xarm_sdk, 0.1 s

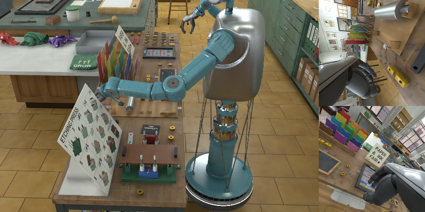R 345 -421 210, 0 0 -100, 100 0 0, 27, tips 14 26 124, 21 68 125, 4 68 125. L 643 433 89, 64 26 -73, -38 92 0, 24, tips 15 -28 124, 24 -66 126, 7 -67 125. Base. Camera -79 1668 949, 24 -81 -53, -96 -29 0
right.set_servo_cartesian([345.1, -420.6, 209.8, -179.9, -0.1, 89.8])
right.set_gripper_position(240)
right.move_thumb(14.5, 25.6, 124.0)
right.move_index(21.0, 67.6, 125.1)
right.move_middle(3.8, 67.9, 125.3)
left.set_servo_cartesian([642.5, 433.2, 88.8, -180.0, 43.5, -157.5])
left.set_gripper_position(210)
left.move_thumb(14.8, -27.6, 124.3)
left.move_index(23.6, -66.2, 125.5)
left.move_middle(6.7, -66.5, 125.0)
base.move(0.0, 0.0, 0.0)

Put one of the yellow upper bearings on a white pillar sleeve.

right.set_servo_cartesian([344.8, -420.5, 210.0, -179.9, -0.1, 89.8])
right.set_gripper_position(242)
right.move_thumb(14.6, 25.5, 124.0)
right.move_index(21.0, 67.2, 125.0)
right.move_middle(3.8, 68.1, 125.4)
left.set_servo_cartesian([643.0, 433.0, 68.5, -180.0, 43.8, -157.3])
left.move_thumb(15.0, -27.5, 124.3)
left.move_index(23.6, -66.7, 125.5)
left.move_middle(6.8, -66.6, 125.0)
base.move(0.0, 0.1, 0.0)
